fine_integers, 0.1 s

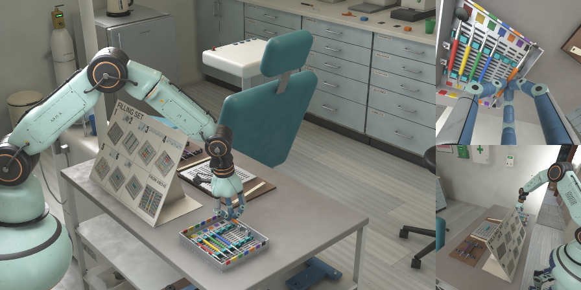R 460 -356 75, 13 -2 -99, 99 -1 13, 3, tips 0 -11 145, 7 5 145, -7 5 145. Base. Camera -466 -1467 1015, 56 70 -44, 77 -63 -3
46032,-35590,7502,21618,21311,1251,305,0,-1119,14540,697,519,14467,-703,511,14458,0,0,0

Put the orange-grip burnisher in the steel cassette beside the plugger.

44300,-37238,6097,21850,21530,1015,0,0,-916,14415,403,220,14265,-409,213,14257,-1,22,1
